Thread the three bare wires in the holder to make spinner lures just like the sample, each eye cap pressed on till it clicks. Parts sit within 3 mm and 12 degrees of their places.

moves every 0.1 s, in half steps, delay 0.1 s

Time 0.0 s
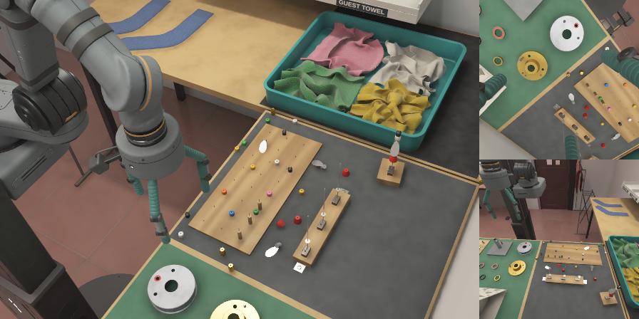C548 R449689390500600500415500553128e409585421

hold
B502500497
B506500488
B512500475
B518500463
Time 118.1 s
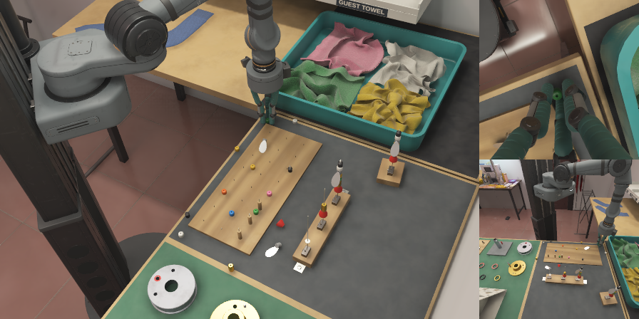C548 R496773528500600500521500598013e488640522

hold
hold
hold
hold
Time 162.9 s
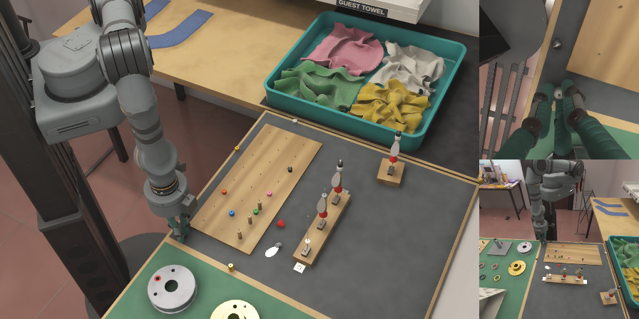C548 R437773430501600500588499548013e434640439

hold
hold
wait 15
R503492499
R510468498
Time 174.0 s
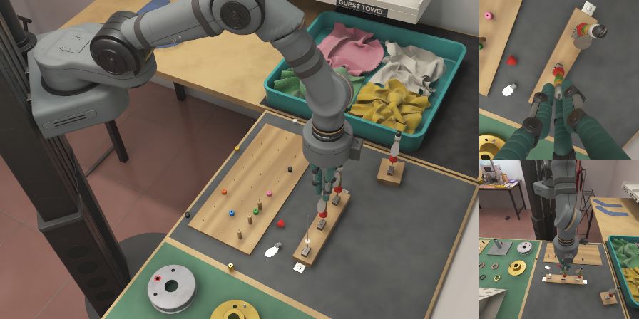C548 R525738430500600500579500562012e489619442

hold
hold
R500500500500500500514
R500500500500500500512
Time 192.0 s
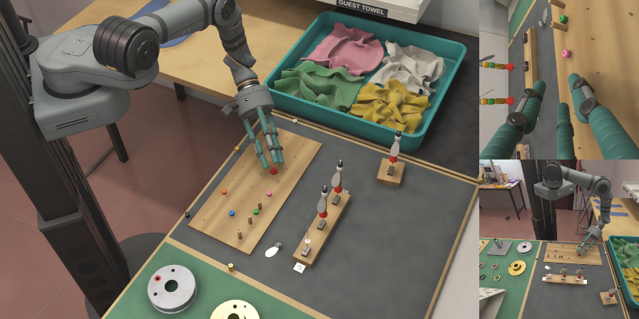C548 R498761477520560422409540508036e471658514

R501500498571526524500
R503502499571526524500e538416363
R502504496566526519500
R504504495558526513500
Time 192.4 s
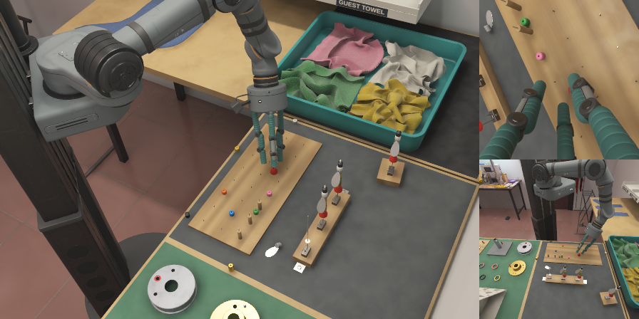C548 R498760476496592460409513539036e479639487

R504508497548524506500
R504510500540524500500
R502512501527522491500
R500512500516520486500
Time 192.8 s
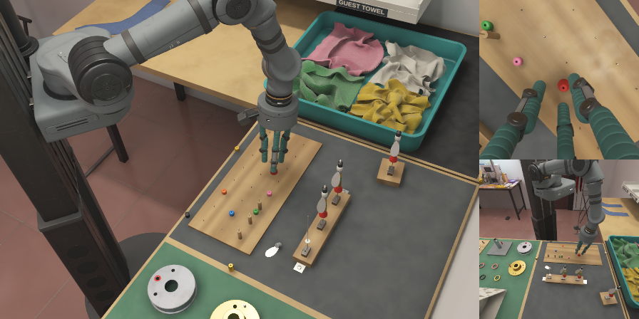C548 R498762476490599493417495555036e481635471

R496514503510520485500
R498512504504520487500
R500508504502512492500
hold
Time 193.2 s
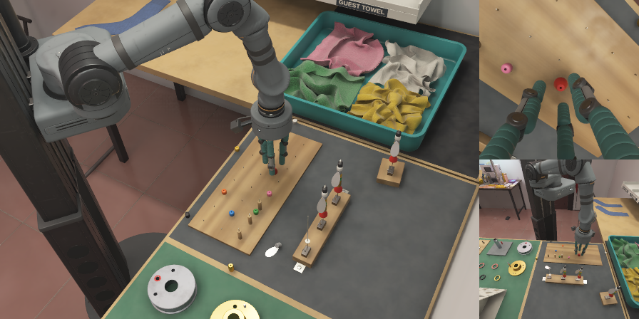C548 R498765476500600499425500566036e478636469

hold
hold
hold
R499516497
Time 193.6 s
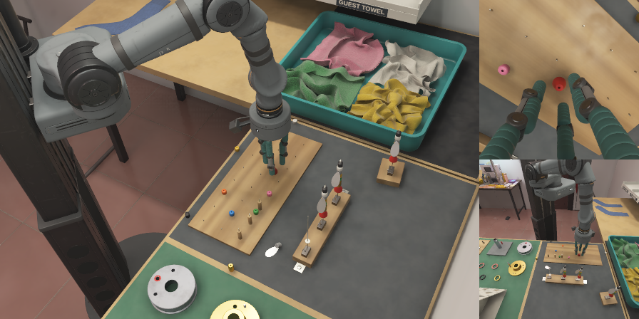C548 R498765476500600500425500566036e478636469

R499528497
R500528500
R501520503
hold
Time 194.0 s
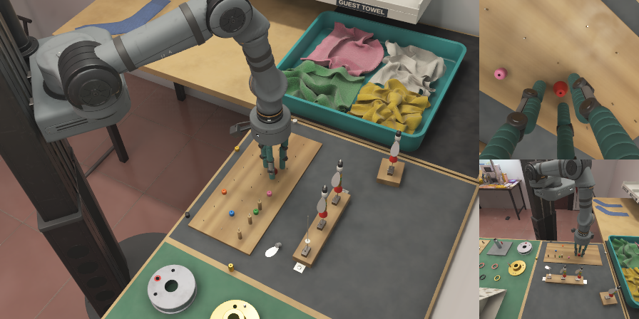C548 R498770476500600500425500566036e479640469

hold
R500500500
hold
R502500501500500500475
R502500501
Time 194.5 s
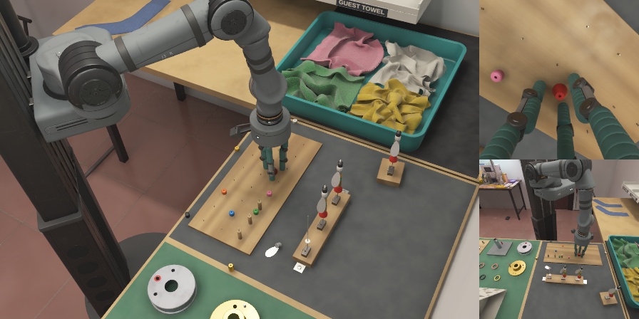C548 R498770476500600500425500566036e479641469

R502502501
hold
R501496498
R504472482
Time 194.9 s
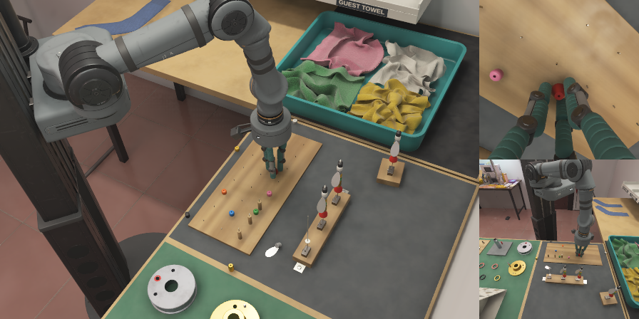C548 R498771477500600500425500566020e479641469

R508446461
R516434430
R522432406
R523430393
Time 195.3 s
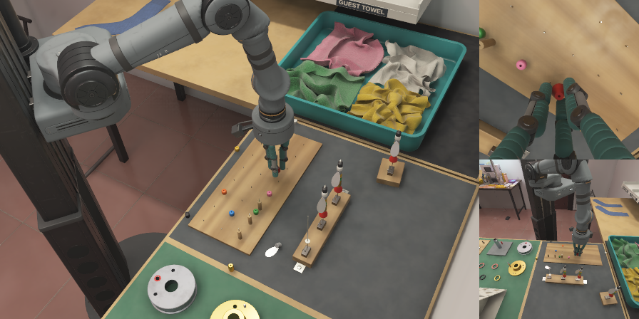C548 R501759466501600500425501566019e477629457

R521430392
R521430394
R526430397
R525428394
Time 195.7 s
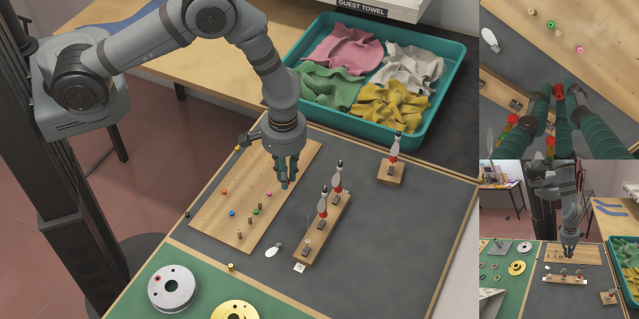C548 R506744443501600501425500566019e473619441

R525428390e475476437
R523436389e476488439
R522450395
R520486427
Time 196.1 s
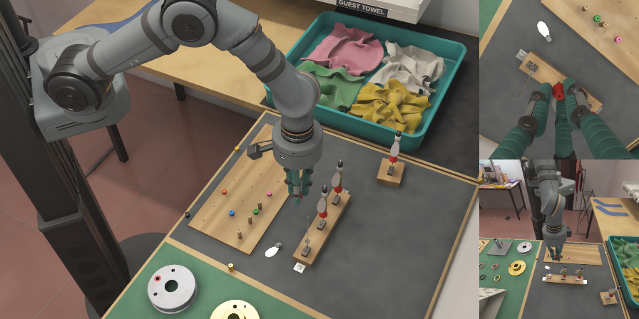C548 R511729419500600501425500566019e468616427

R515518461
R510522485
hold
R500500500
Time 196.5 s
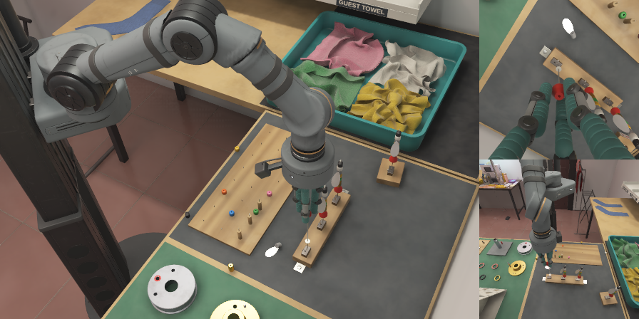C548 R514731412500600500425500566019e470619424

hold
hold
hold
R502502501
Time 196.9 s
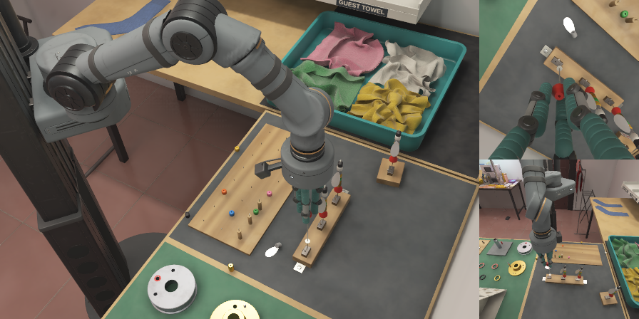C548 R514731412500600500425500566019e470619424

R504504502
R504506500
R503510499
R501512498
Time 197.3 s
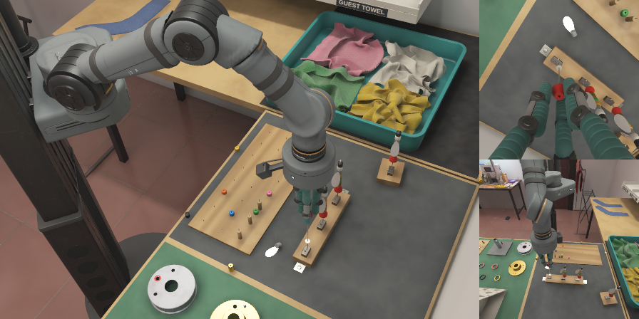C548 R514732412500600500425500567019e471620424

R500512500
R501508498
hold
hold
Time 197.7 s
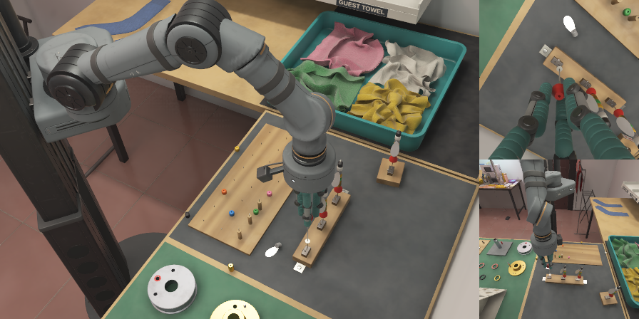C548 R514734412500600500425500567019e471621424

R503520499
R503542499
R504564500
R504574500
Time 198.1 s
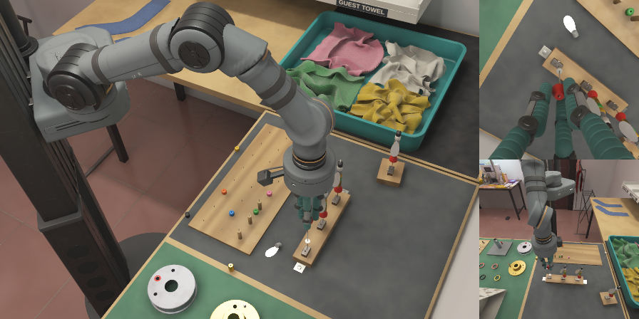C548 R514740412499600500425499567019e474627423

R504574500
R504564500
R504548500
R504528500
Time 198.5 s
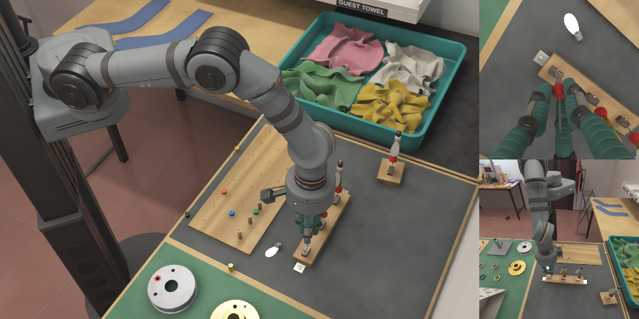C548 R514755412500600500426500567019e478637423

R504512500
R504504500
R504500500499500497500
hold
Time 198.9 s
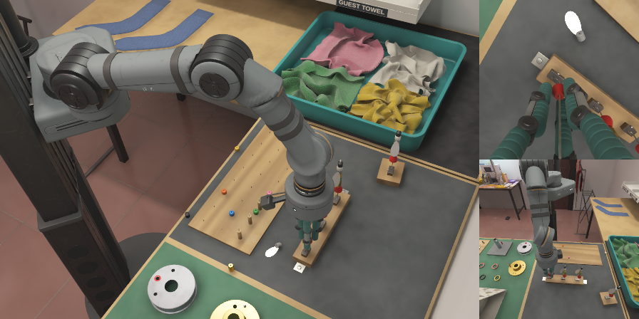C548 R514757412500600500425500567019e478638423

hold
R505500498500500500515
R504500500500500500507
R503500499
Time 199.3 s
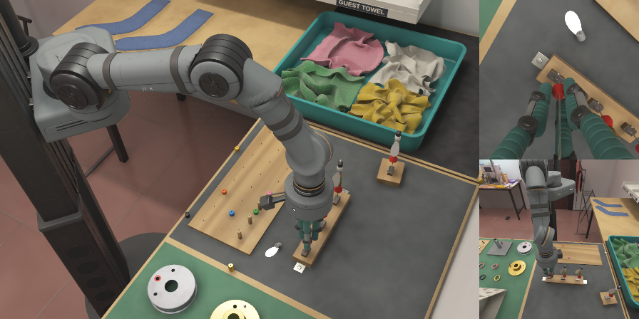C548 R515757412500600500425500567023e478638423

hold
R498494499
R502468501
R504436502
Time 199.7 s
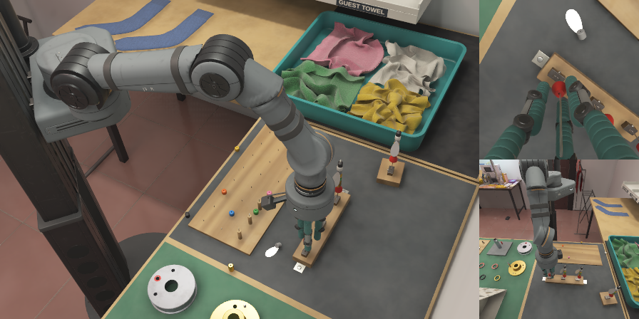C548 R515756411500600500426500567026e478636423

R503404499
R495386497e462424506
R478386496502504501500
R455408491501512503500
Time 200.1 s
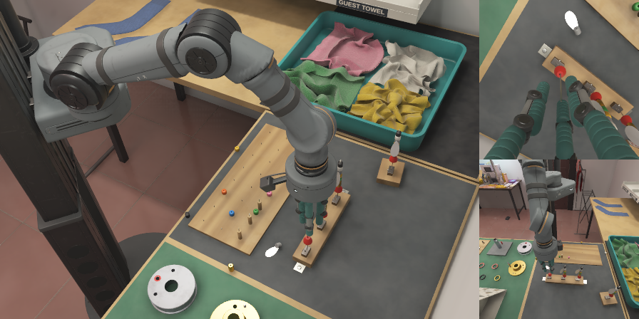C548 R515735411501600500426501567026e470620424

R430476488501524503500
R412544488501534503500
R403582484502542501500
R404588482502546501500
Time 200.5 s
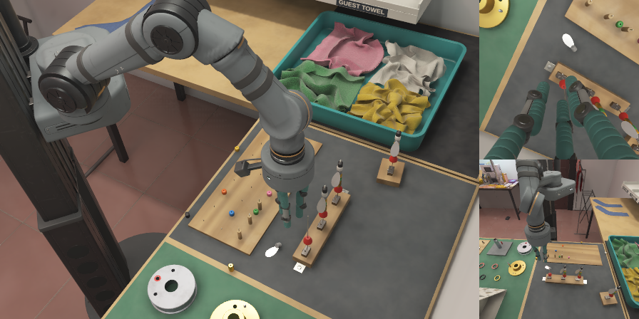C548 R499734409500600500440500580026e462616420

R405586485500548500500
R408584488500548500500
R415580492500540500500
R424576492500532500500
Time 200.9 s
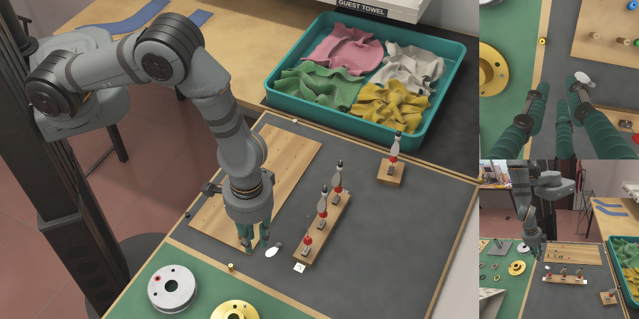C548 R479753405500600500472500596026e459625413

R447562494500522500500
R470544497500512500500
R487522500
hold
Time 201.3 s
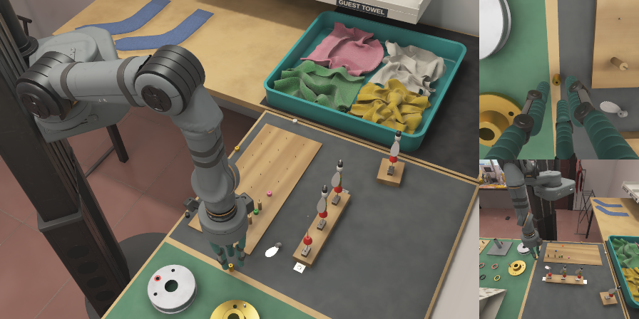C548 R469765404500600500486500599026e458633409

hold
hold
R498518499
R496536500
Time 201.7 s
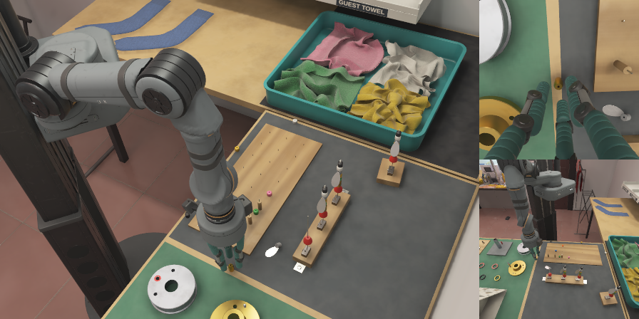C548 R469765404500600500486500599026e459634409

R497536501
R500526500
R500514500500500500500
R498504499
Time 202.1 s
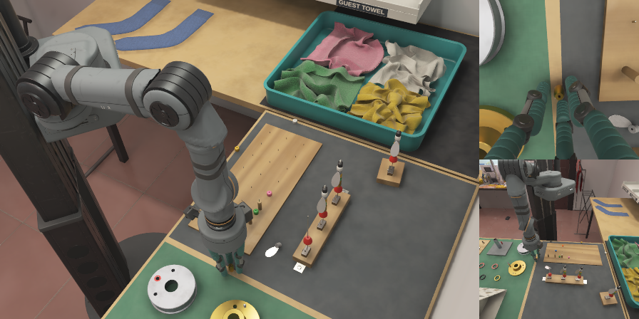C548 R468772404500600500486500599026e460640408

hold
hold
R500500500500500500481
hold
hold
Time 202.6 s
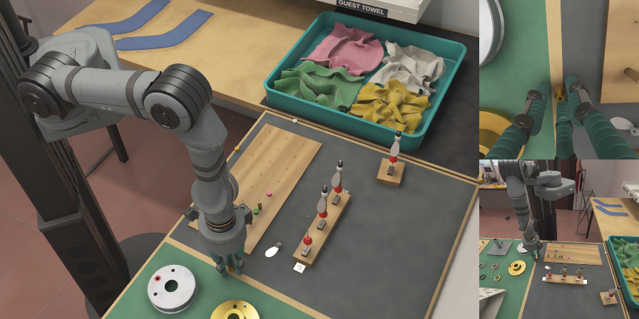C548 R468772404500600500486500599023e460640408

hold
hold
hold
hold
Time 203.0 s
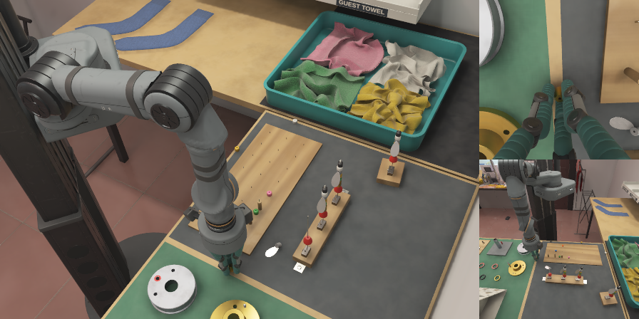C548 R468772404500600500486500599012e460640408

hold
R502494501
R513470502
R528442502
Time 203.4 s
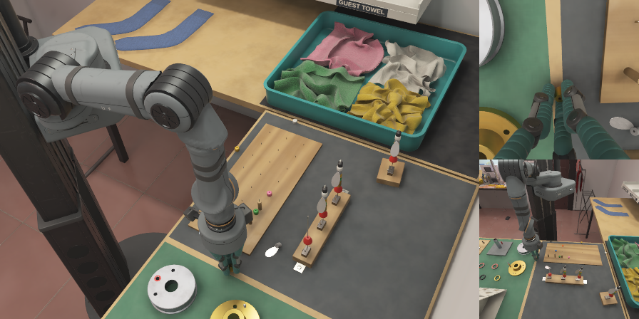C548 R468771404500600500486500599012e460637408

R553422506
R573414509e526430528
R591410513e533432536
R600410518e525442544
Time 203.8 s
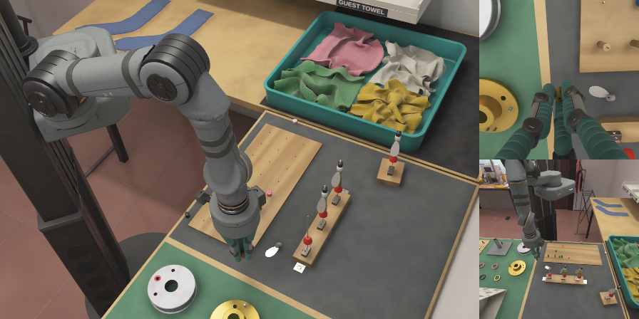C548 R481754406500600500486500599012e464622414

R599408517
R596410513
R594418513
R587432514
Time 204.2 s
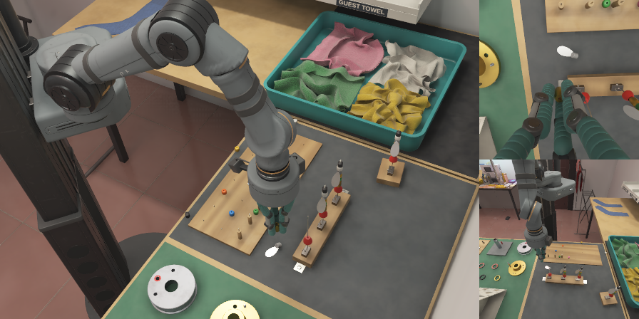C548 R502734409500600500486500599012e467614423

R565470512
R539504508
R517514502
R504506500
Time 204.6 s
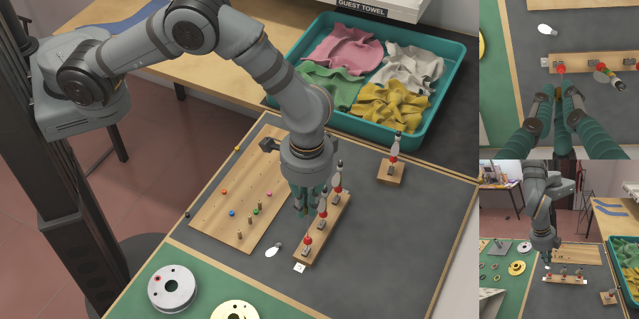C548 R514729411499600500486500599012e472616425

hold
hold
R502500501
R504504502
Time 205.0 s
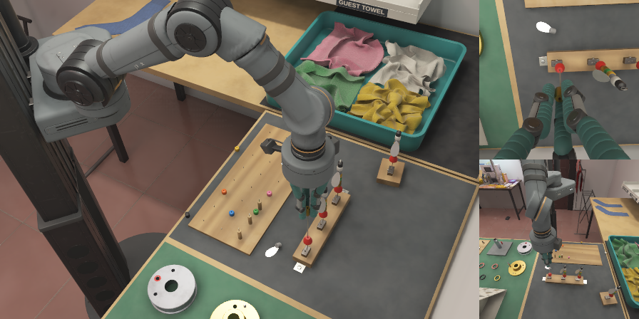C548 R514730412500600500486500599012e472616426

R504508502
R502510501
R500512500
R498512499
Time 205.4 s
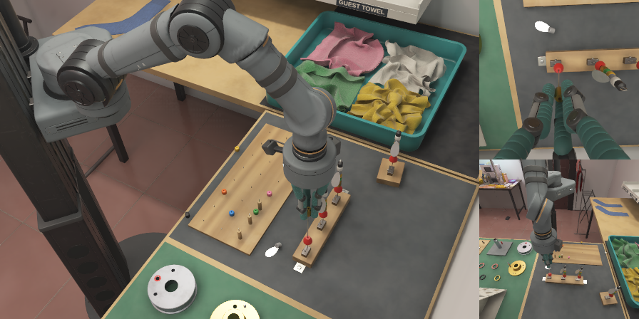C548 R514731412500600500486500599012e473617426

R500500500
hold
R500500500
hold
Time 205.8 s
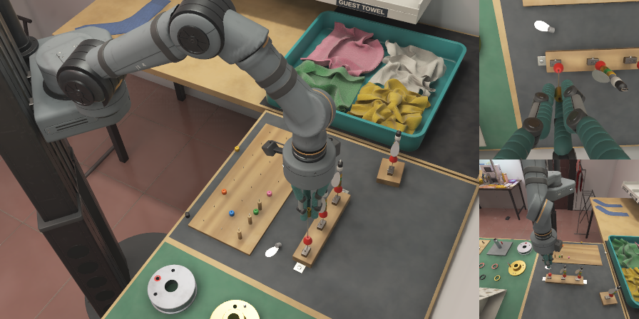C548 R514731412500600500486500599012e473617426

hold
hold
hold
R500502500
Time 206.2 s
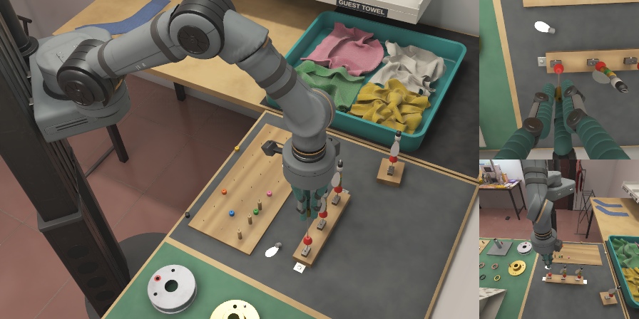C548 R514732412500600500486500599012e473617426

R501502498
R501504498
hold
hold
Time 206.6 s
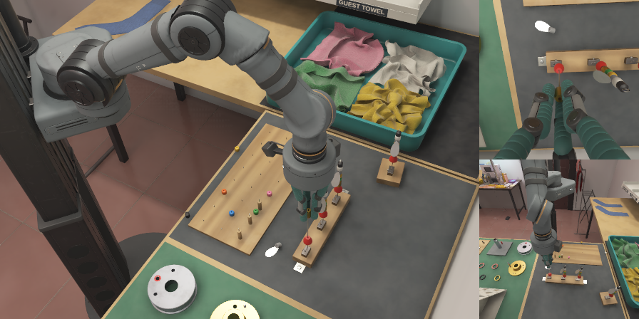C548 R514732412500600500486500599012e473618425

R500500500
hold
hold
R500516500
R502534501
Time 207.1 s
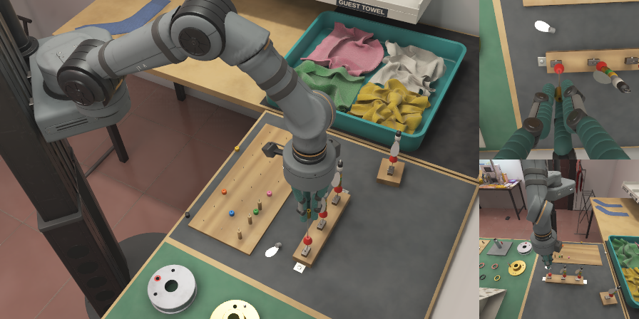C548 R514734412500600500486500599012e474619425

R503552499
R503562499
R502562501
R504556502
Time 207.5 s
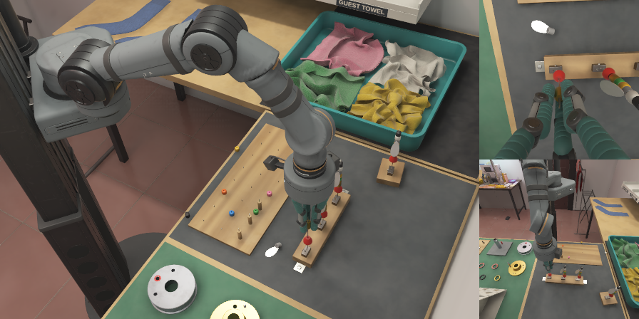C548 R514746412500600500486500599012e478627424

R502542501
R502526501
R502512501
hold
